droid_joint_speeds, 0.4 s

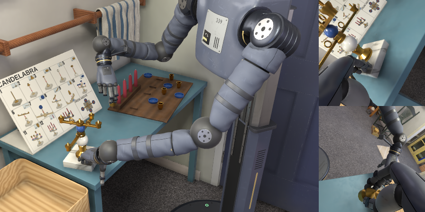R joints 3 36 0 109 73 -95 -64, 396 -264 211, 0 0 -100, 12 99 0, 11, tips 15 31 124, 25 57 125, 6 58 126, -10 42 56, -22 41 51. L joints 31 1 -42 50 66 -46 -76, 526 -67 33, 12 -15 -98, -13 98 -16, 96, tips 15 12 123, 21 -106 124, 4 -106 125, -13 -107 122, -28 -104 102. Torso joints 847. Base. Camera 735 935 882, -36 -79 -49, -91 40 3

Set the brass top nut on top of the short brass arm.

[0.92, -0.35, -0.50, -0.65, -0.27, -0.06, 0.21, 1.00, 0.000, 0.000, 0.000, 0.000, 0.000, 0.000, 0.000, 0.000, 0.000, 0.000, 0.000, 0.000, 0.000, 0.000, 0.000, 0.00, 0.00, 0.00, -0.01, 0.00, 0.00, -0.01, 0.00, 0.000, 0.000, 0.000, 0.000, 0.000, 0.000, 0.000, 0.000, 0.000, 0.000, 0.000, 0.000, 0.000, 0.000, 0.000, 0.003, 0.000, 0.000, 0.000]
